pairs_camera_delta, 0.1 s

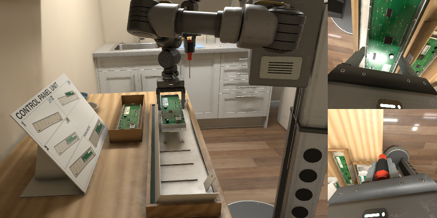R 134 -306 1339, 4 92 39, 96 -15 25, 28. L 31 -10 1096, 4 92 38, -100 5 -1, 89. Base. Camera 516, -3 -92 -38

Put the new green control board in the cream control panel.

R: position x=+0 y=+0 z=-1 rotation rx=+0.0 ry=-0.1 rz=-0.1 grip=-28 | L: position x=+0 y=+7 z=+2 rotation rx=+0.1 ry=+0.0 rz=+0.0 grip=-10 | base forward=+0 left=+0 turn_left=+0.0
